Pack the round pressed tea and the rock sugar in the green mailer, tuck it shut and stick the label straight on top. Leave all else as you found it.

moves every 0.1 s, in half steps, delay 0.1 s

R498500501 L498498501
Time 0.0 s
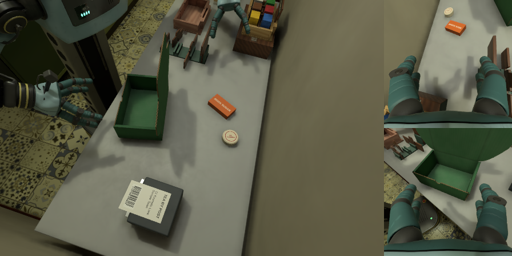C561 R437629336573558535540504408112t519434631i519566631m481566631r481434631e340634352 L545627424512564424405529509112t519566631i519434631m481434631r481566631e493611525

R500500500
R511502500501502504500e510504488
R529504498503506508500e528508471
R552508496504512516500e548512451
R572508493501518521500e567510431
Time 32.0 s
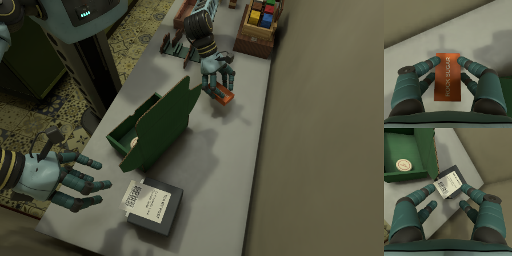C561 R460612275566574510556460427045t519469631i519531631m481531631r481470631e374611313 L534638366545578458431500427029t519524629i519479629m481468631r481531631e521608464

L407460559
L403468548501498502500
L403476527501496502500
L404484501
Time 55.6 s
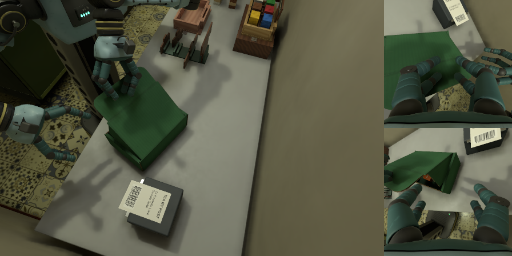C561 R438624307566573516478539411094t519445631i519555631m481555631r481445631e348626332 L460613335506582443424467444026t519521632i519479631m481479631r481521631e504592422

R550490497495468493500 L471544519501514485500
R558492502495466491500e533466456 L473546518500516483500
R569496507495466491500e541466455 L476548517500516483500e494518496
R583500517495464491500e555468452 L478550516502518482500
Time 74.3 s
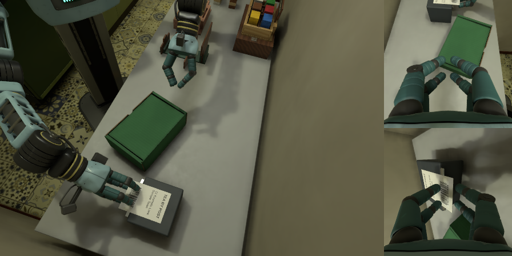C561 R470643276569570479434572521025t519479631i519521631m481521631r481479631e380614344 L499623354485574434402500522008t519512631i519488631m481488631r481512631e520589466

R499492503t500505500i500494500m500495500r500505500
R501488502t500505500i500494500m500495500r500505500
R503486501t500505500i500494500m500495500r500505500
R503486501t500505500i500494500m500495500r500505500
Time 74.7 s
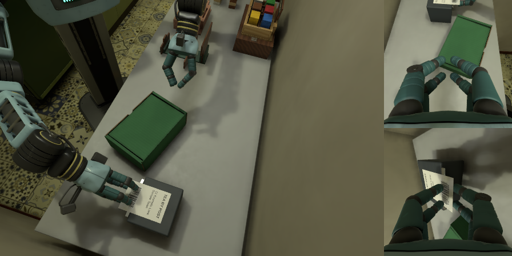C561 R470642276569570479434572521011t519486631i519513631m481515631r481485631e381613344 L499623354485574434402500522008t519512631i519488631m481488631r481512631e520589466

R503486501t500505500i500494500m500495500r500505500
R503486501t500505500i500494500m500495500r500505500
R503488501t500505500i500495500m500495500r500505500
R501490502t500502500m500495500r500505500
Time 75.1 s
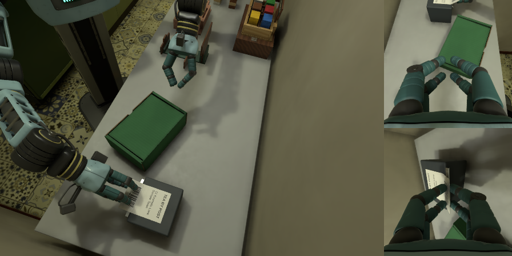C561 R471640276569570479434572521000t519492631i519507632m481509631r481491631e382612344 L499623354485574434402500522008t519512631i519488631m481488631r481512631e520589466

Rt500503499i500495498m500497499r500503499
Rt500505497i500491496m500495497r500506497
R499494503
R501488502t500504498i500493496
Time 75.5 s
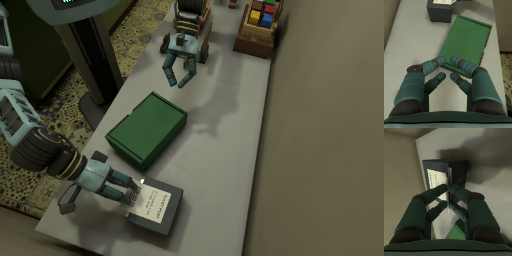C561 R471640276569570479434572521000t519493631i519506632m481507631r481493631e382612344 L499623354485574434402500522008t519512631i519488631m481488631r481512631e520589466

R501480502
R503474501
R504468501r500504498
R508462499
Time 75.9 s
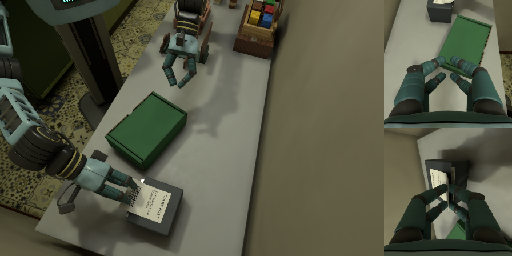C561 R472637276569569479434572520000t519493631i519506631m481506630r481493631e383610343 L499623354485574434402500522008t519512631i519488631m481488631r481512631e520589466

R508458499
R510454498
R510450498
R509448501
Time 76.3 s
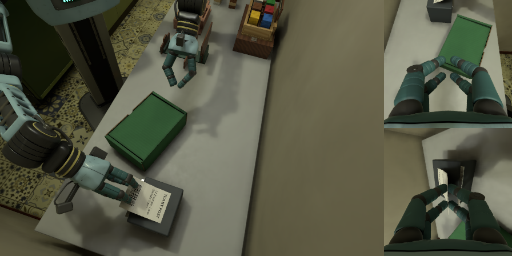C561 R473630275569570479434572521000t519493631i519506631m481506630r481493631e385605343 L499623354485574434402500522008t519512631i519488631m481488631r481512631e520589466

R505446507498502501500
R499448515
R495454534500506500500
R492464554500508500500
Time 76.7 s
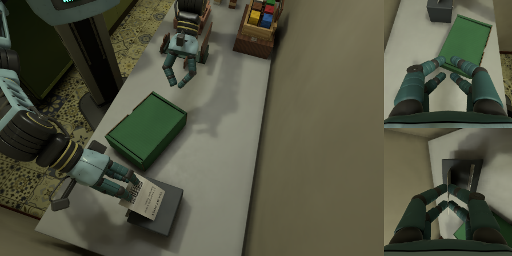C561 R474622276568570478434572521000t519493631i519506631m481506630r481493631e385603342 L499623354485574434402500522008t519512631i519488631m481488631r481512631e520589466

R494476579500512500500e460552502
R496486599500514500500
R499494613501516497500
R501498621501518497500
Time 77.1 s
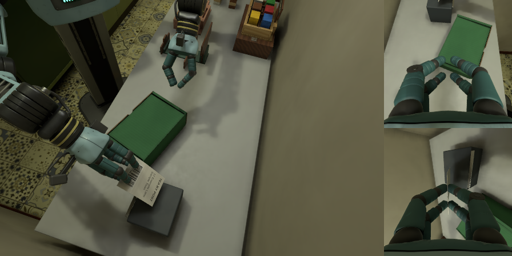C561 R474618288567570473435572525000t519493631i519506631m481506630r481493631e378612342 L499623354485574434402500522008t519512631i519488631m481488631r481512631e520589466

R503502625502518499500
R503502625502518499500
R503502625502518499500
R503502625500518500500
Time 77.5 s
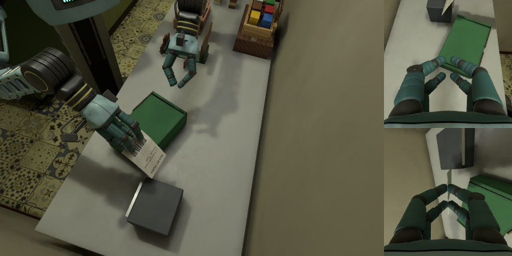C561 R474619306564569466438572532000t519493631i519506631m481506630r481493631e374618344 L499623354485574434402500522008t519512631i519488631m481488631r481512631e520589466

R503500620500516500500e518528519
R503500614502516499500
R501500591502514499500
R501500568
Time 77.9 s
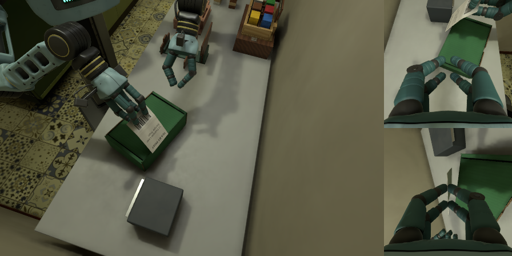C561 R475619325561569460442572537000t519493631i519506631m481506630r481493631e377622347 L499623354485574434402500522008t519512631i519488631m481488631r481512631e520589466

R499500539
R499500520
Rm500497499
hold
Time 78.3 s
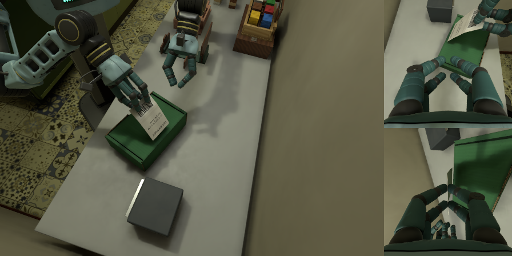C561 R475619331559569459443572539000t519493631i519506631m481506630r481493631e378623348 L499623354485574434402500522008t519512631i519488631m481488631r481512631e520589466

hold
R499500503
R499504503
R499508503500502500500
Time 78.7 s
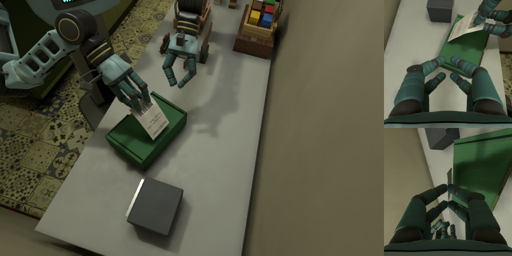C561 R475619331559569459443572539000t519493631i519506631m481507630r481493631e378623348 L499623354485574434402500522008t519512631i519488631m481488631r481512631e520589466

R499510503
R499512503
R499514503
R499516503
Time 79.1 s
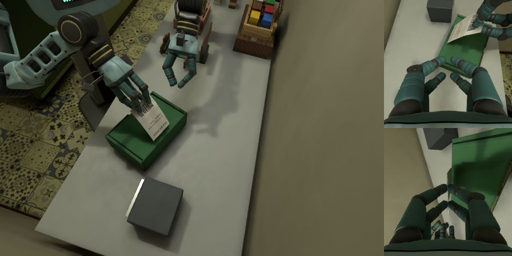C561 R475621332559569459443572540000t519493631i519506631m481507630r481493631e378624348 L499623354485574434402500522008t519512631i519488631m481488631r481512631e520589466

R497516503
R495516504
R494516506
R490516508
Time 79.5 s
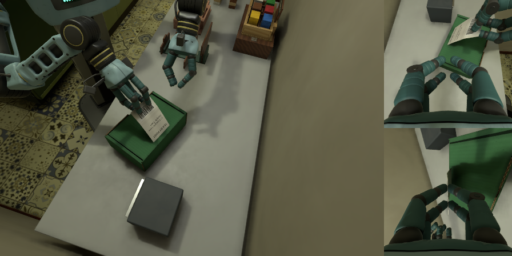C561 R475624332559569459443572540000t519493631i519506631m481507630r481493631e377625349 L499623354485574434402500522008t519512631i519488631m481488631r481512631e520589466

R488516509
R484518510 L496500495500504500500
R483518512 L493504486500510500500
R483520511 L490508472500520500500
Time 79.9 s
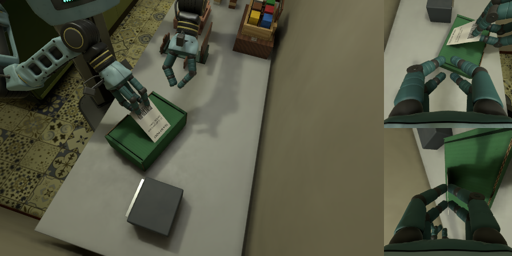C561 R473627333559569459443572540000t519493631i519506631m481507630r481493631e374627349 L499623354484574435403500524008t519512631i519488631m481488631r481512631e519589465

R483522512 L485512459500528500500
R484524510 L483514447500534500500
R484526510 L478518438500538500500
R486528509 L475522432500540500500
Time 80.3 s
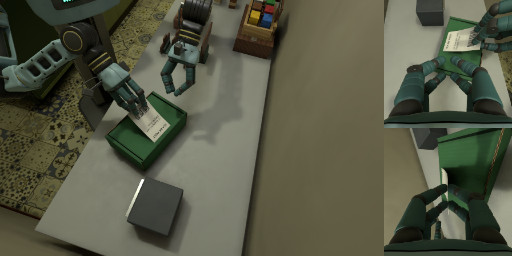C561 R470631335559569458443572540000t519493631i519506631m481507630r481493631e371629350 L496625346473574439408500540008t519512631i519488631m481488631r481512631e517592456

R488526509 L473522431499538498500
R490524508 L470522434498530501500
R491524505 L469522439497522499500
R493522505 L468522448
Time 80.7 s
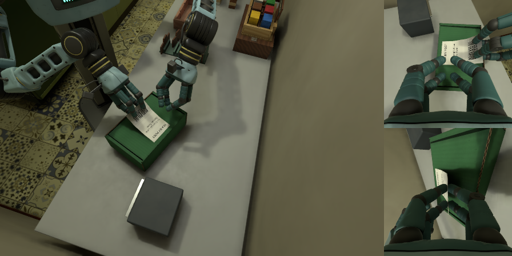C561 R469635336559569459443572540000t519493631i519506631m481507630r481493631e368631351 L492629335462574445417499556008t519512631i519488631m481488631r481512631e510594442

R493522505 L468522452499506498500
R495516504 L465522457
R497512503 L465522462
L467522467
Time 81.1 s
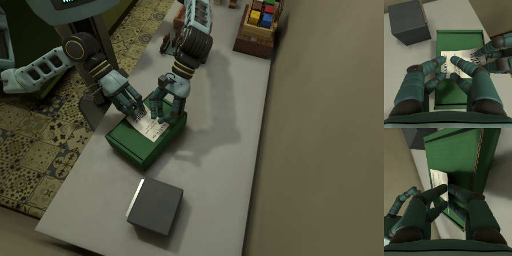C561 R468638336559569459443572540000t519493631i519506631m481507630r481493631e367632352 L487633328461575446419500559008t519512631i519488631m481488631r481512631e504596434

L474522475
L481520483
R499500503 L489520493
L493520498
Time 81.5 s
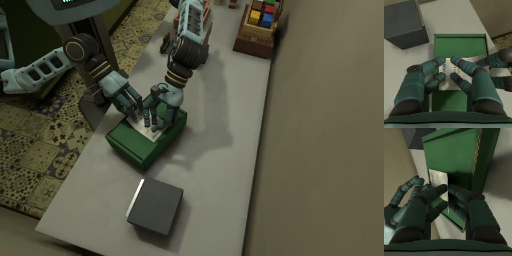C561 R468639336559569459443572540000t519493631i519506631m481507630r481493631e366632352 L483636324461575446419500559008t519512631i519488631m481488631r481512631e500597430

L497518503
L499514504
hold
hold
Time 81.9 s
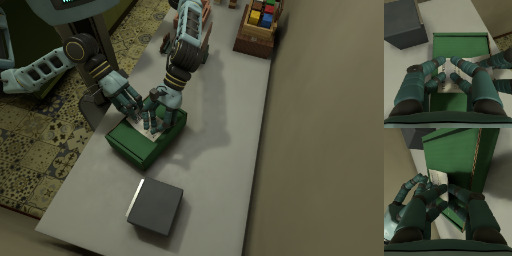C561 R468639336559569459443572540000t519493631i519506631m481507630r481493631e366632352 L483638324461574445419501558008t519512631i519488631m481488631r481512631e500598431

Rt500505498
hold
hold
hold
